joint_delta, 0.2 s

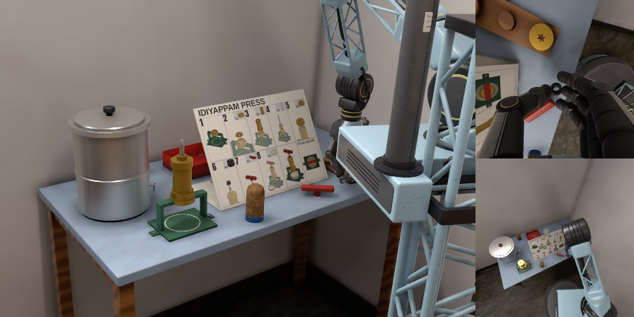R joints -32 50 -31 127 72 24 86, 556 44 63, 1 -1 -100, -82 -57 0, 17, tips 0 -17 174, 30 13 176, 0 23 179, -30 13 176. Torso joints 560. Camera -955 686 768, 90 -18 -38, -19 -98 3

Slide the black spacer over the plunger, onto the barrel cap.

R429457443516423535593485t500509497i500499500m500487496r500500500
